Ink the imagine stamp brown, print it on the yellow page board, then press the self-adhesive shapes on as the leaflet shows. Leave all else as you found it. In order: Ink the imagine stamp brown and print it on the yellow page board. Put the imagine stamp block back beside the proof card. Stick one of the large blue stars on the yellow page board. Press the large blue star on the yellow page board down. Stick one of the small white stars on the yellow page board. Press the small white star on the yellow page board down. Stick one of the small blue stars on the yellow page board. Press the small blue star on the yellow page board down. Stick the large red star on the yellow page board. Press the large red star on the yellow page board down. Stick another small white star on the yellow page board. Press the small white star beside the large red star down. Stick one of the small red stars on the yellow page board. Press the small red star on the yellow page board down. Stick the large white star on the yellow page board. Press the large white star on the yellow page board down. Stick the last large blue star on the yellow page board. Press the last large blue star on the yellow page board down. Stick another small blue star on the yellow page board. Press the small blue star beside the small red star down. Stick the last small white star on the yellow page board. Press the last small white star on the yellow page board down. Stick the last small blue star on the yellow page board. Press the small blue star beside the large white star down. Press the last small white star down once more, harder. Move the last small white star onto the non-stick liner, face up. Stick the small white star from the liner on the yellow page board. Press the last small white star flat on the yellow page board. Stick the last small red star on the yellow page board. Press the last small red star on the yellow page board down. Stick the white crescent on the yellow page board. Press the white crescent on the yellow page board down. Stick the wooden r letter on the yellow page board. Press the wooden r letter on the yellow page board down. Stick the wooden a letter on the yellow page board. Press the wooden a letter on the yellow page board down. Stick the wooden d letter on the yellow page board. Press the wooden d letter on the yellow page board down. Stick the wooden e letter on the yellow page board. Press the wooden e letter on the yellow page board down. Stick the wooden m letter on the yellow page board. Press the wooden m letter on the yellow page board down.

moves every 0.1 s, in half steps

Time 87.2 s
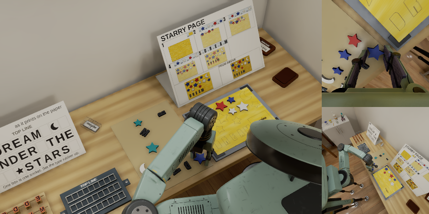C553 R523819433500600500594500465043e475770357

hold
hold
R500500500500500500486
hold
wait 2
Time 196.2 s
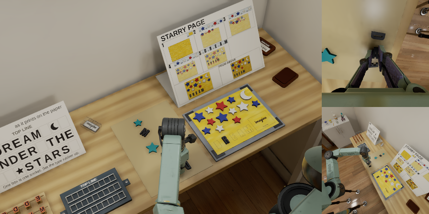C553 R502820421502600497560497420015e501767332

R500482500
R511470506500492500500
R529464518500478500500
R551466533500464500500
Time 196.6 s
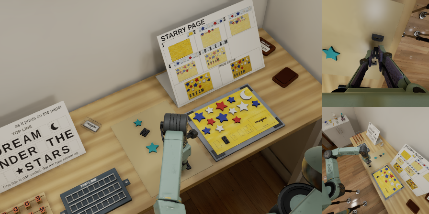C553 R504814422502600498566497425015e501763334

R571472546500450500500
R582482550500442500500
R584488551501440497500e498472557
R585492553501438497500e493488566
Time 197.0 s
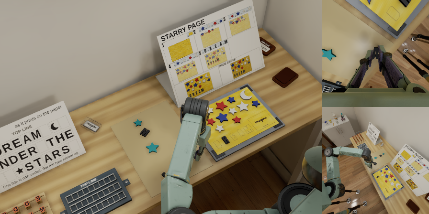C553 R521809433502600498591497458015e501754345

R586496555502438499500e491502576
R586498555502440499500e496498578
R585500553502438499500e499498581
R583504552500438500500e502504586
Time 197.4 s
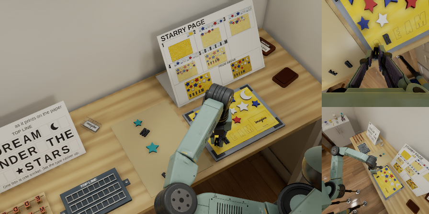C553 R540809445502600500600498504015e500753363

R586508555499438498500e505512594
R580510551502442499500e512504586
R567514541502450499500e511512572
R553516532502460499500e508520560
